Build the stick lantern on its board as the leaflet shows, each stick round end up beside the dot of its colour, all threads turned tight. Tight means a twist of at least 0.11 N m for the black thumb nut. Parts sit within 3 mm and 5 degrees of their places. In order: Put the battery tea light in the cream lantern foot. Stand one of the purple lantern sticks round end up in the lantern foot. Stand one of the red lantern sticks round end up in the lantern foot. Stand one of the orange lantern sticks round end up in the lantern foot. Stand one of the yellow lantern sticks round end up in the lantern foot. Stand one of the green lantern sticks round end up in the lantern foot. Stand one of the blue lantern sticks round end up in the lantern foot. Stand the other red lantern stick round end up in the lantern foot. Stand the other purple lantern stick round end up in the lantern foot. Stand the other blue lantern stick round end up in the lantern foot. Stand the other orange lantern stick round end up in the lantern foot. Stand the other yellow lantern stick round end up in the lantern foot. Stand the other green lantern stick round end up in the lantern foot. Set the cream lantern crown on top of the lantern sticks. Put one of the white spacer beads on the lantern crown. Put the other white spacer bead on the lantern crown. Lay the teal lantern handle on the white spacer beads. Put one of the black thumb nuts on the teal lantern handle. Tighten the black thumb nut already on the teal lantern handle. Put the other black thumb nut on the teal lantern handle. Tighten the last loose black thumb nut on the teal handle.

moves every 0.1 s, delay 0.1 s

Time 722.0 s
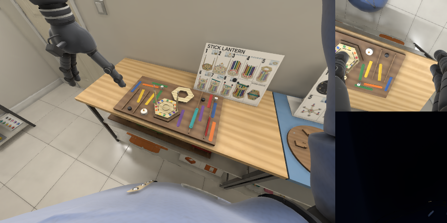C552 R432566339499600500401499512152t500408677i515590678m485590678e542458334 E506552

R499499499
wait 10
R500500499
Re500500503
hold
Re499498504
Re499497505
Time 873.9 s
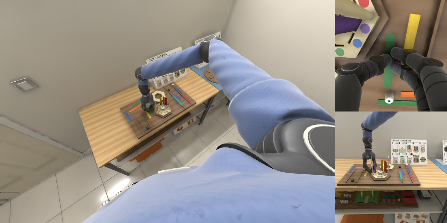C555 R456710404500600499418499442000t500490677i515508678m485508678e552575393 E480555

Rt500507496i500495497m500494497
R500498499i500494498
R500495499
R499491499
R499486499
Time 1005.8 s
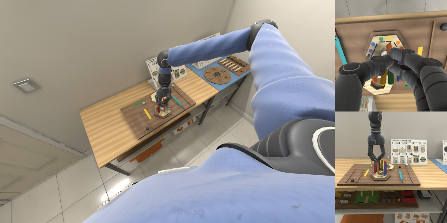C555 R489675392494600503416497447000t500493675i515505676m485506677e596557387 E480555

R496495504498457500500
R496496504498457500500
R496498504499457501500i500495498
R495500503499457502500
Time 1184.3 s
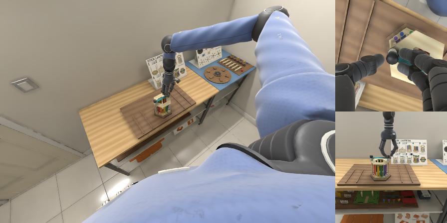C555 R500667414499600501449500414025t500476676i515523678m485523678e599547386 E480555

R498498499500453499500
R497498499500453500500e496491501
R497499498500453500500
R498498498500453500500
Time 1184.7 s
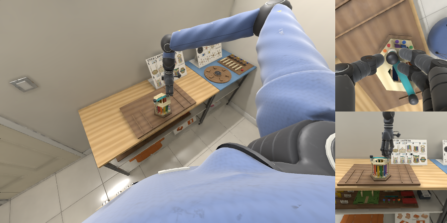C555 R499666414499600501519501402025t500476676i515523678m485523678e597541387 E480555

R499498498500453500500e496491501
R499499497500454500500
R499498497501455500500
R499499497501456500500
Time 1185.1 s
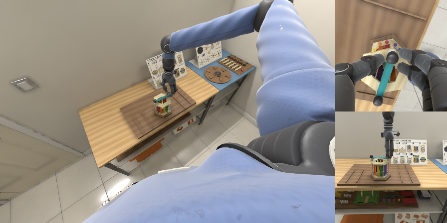C555 R499667413499600501579501438025t500476676i515523678m485523678e595538387 E480555

R499498498500455500500
R499499497500454499500
R499498497500453500500
R500498497500453500500
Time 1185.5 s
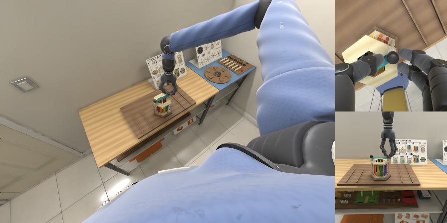C555 R498667413499600501600501503025t500476676i515523678m485523678e593535387 E480555

R501498498500453500500
R501500498500453500500
R500501498500460500500t500504500i500495500m500495500e496492500
R500500498500479500500
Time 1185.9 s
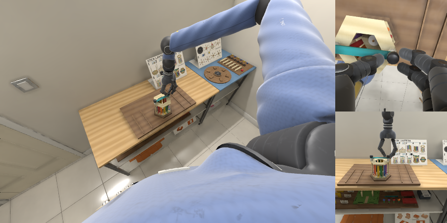C555 R499667412499600501573500568025t500476676i515523678m485523678e592531387 E480555

R499498498500494500500
Rt500504501i500501500m500495500
Ri500501500m500495500
Rt500504501m500500499
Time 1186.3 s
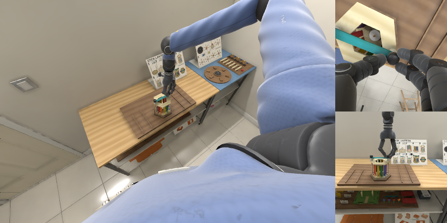C555 R499667412499600501559500581017t500480676i515520678m485519678e592529387 E480555

Rt500501500i500499500m500499500
Rt500503499i500496499m500496499
Rt500505497i500494498m500493498
hold
R499499499500508500500i500496499
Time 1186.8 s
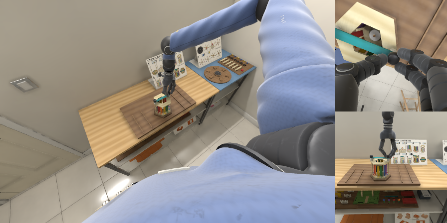C555 R499667412499600501559500581014t500483677i515520678m485518678e591529387 E480555

R498499499500526500500
R498499499501541500500
R498498500501546500500
R499498500500547500500t500506498i500496498e505511500
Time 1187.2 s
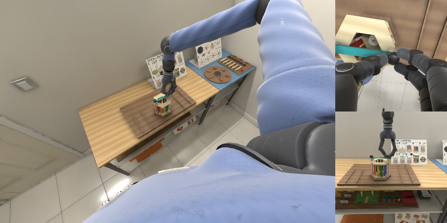C555 R499667412499600501583500555013t500483676i515519678m485517678e593532387 E480555

R499499500500548500500i500495498m500494498
R499499500500548500500t500507498
R500499500500547500500i500496499e504513500
R500499500500547500500
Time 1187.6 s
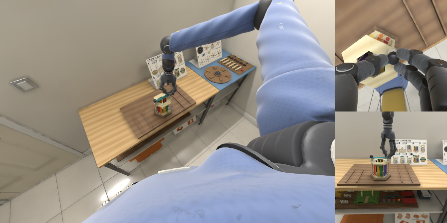C555 R498667413499600501599501486011t500483676i515518677m485516678e594537387 E480555

R500499500500547500500
R501500499500547500500e505511499
R501500499500547500500
R501499499500547500500
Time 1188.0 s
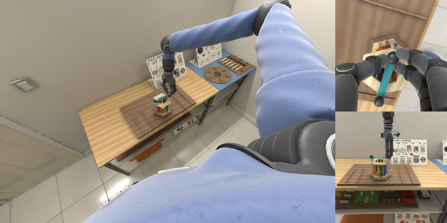C555 R499667414499600501565501424011t500483676i515518677m485516678e596541387 E480555

R501500499500547500500e505511499
R501500498500547500500
R501499497500547500500
R502500497500547500500
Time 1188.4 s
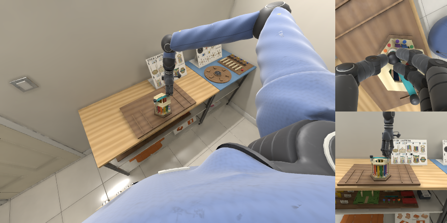C555 R499666414499600501499501400010t500483676i515518677m485515678e598545386 E480555

R501500497500547500500
R501500497500547500500
R501500497499547500500e501505500
R500500497499547500500
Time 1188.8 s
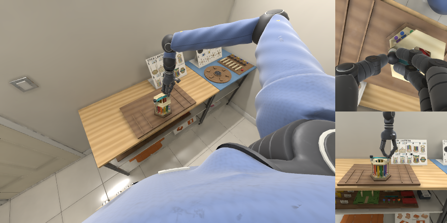C555 R500666414499600502433501425010t500483676i515518677m485515678e600550386 E480555

R500500496500547500500
R500500496500547500500t500504498i500499500m500497499e502510499
R500500496500547500500e502507499
R499500496500547500500e502508499
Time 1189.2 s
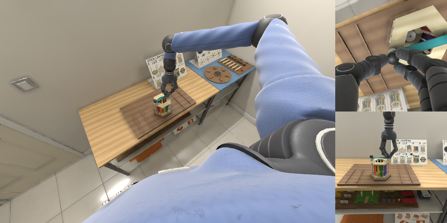C555 R500667414499600501401499488010t500484676i515518677m485515678e601553385 E480555

R499500496500547500500e501511499
R498500496500547500500e501510499
R498500496500547500500e501510499
R498500496500547500500e501511499
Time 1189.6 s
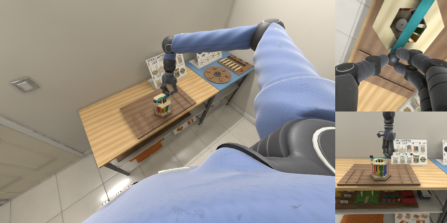C555 R500668413499600501418499557010t500484676i515518677m485516678e601557385 E480555

R497500497500547501500e501508499
R497499497500538501500
R498499498500519500500
hold
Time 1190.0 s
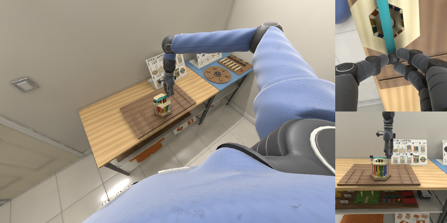C555 R500667412499600501471498596010t500484675i515518678m485516678e602559385 E480555

R498500498500500500500
hold
hold
R500499499500500500500
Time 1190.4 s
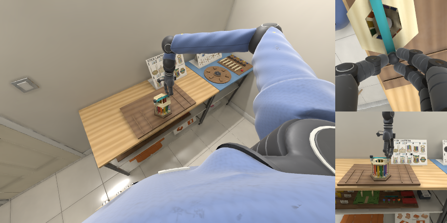C555 R500667413499600501475498597010t500484675i515518678m485516678e601560385 E480555

hold
R499499498
hold
R500499499500500500500
hold
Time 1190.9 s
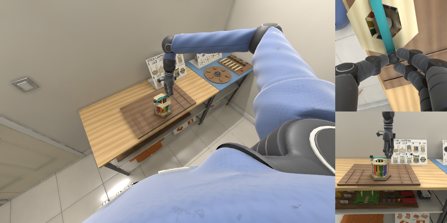C555 R500667412499600501476499597010t500484675i515518678m485516678e602560385 E480555

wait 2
Rt500502500m500497500
Rt500501500i500499500m500499500
Rt500499500i500501500m500501500
Rt500498500i500502500m500502500
Rt500497500i500504500m500504500
Rt500496500i500505500m500505500
hold
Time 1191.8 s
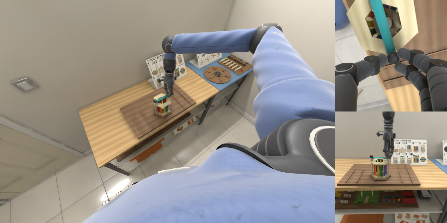C555 R500667413499600501476499597016t500481676i515521678m485518678e602560385 E480555

R499498498i500503500
Rt500497500i500500501m500502500
Ri500499500
R499498499500497500500t500497500i500499500
R499498499500482500500t500498501m500501500e498484502
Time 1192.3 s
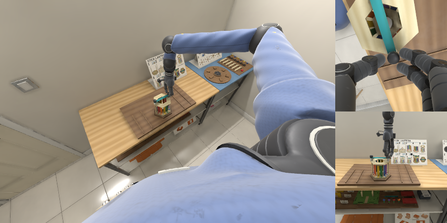C555 R500667412499600501476499597023t500477676i515524678m485522678e602560385 E480555

R499498499500467500500e496478503
R499496499500460500500
R500497499500456500500
R501498500500454500500e499493501
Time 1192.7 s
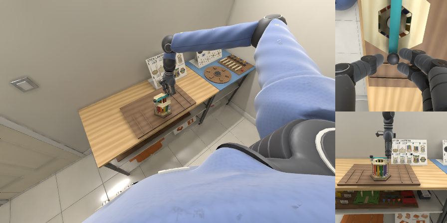C555 R500667412499600501438499578025t500475677i515523678m485523678e601553385 E480555

R500499500500453499500
R499499500500452499500
R499499500500453500500e499493501
R499497500500453500500
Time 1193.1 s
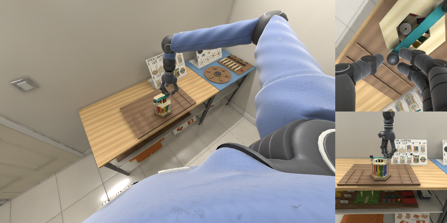C555 R500667413500600501402500518025t500475677i515523678m485523678e600550386 E480555

R500498500501453500500
R499499500500453500500e498492501
R499498500500453500500
R498498500501453500500
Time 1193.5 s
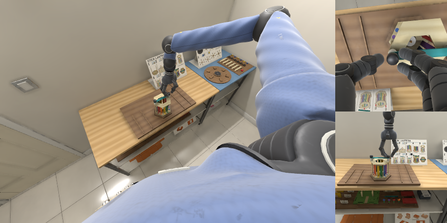C555 R500668414499600501414500449025t500475677i515523678m485523678e599546386 E480555

R498499498500453500500
R498498498500453499500e496491501
R498498499501453499500
R498498499500453500500e496492501
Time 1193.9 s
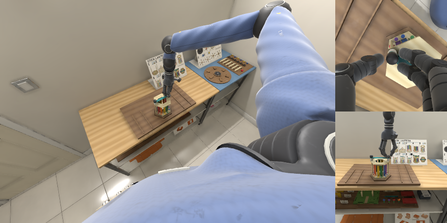C555 R499667414499600501469501405025t500475677i515523678m485523678e597542387 E480555

R498497499500453500500
R498499498500453500500e496490501
R499500497500454500500
R498498498500456500500e499497500
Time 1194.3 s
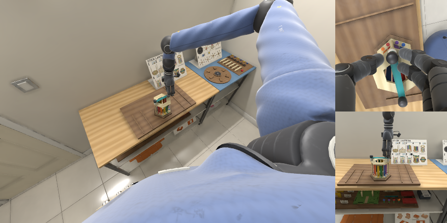C555 R499667414499600501539501408025t500475677i515523678m485523678e595538387 E480555

R499498498501456499500
R499498498501454500500
R498498498500453500500
R499499497500452499500
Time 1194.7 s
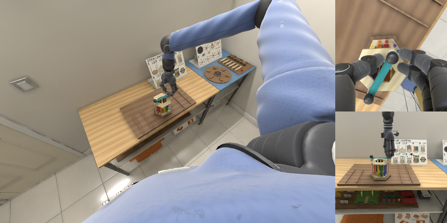C555 R499666413499600501589501454025t500475677i515523678m485523678e594534387 E480555

R499498497500451500500e494491501
R500498497500452500500
R500498497500452500500
R501500497500453500500e494492500
